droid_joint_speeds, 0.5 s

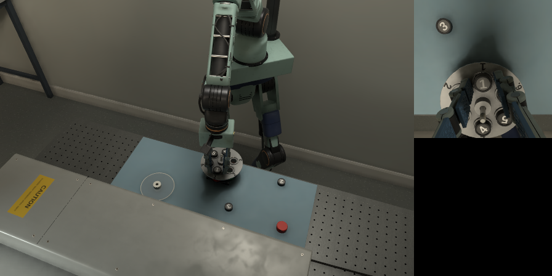R joints 39 37 10 94 -8 49 -3, 479 -279 84, 0 0 -100, -39 -92 0, 35. Torso joints 383. Camera 1124 -484 941, -66 18 -73, 29 96 -2

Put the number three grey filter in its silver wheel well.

[-0.01, 0.12, 0.13, -0.31, -0.10, 0.21, -0.21, 0.75, -0.001]
